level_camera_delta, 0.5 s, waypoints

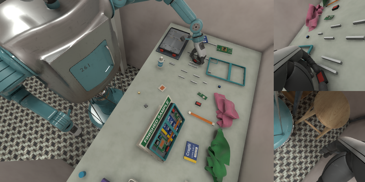R -417 831 147, -60 78 17, 65 61 -45, 96, tips 15 -12 123, 21 106 124, 4 106 125. L 375 703 561, 2 100 -2, -53 3 85, 15, tips 17 -25 106, 17 -66 108, 6 -44 74. Base. Camera 1544, -2 90 44, 100 2 0

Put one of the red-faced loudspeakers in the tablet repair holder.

R500500500 L500477500500499500485t500494498i501506498m500500495
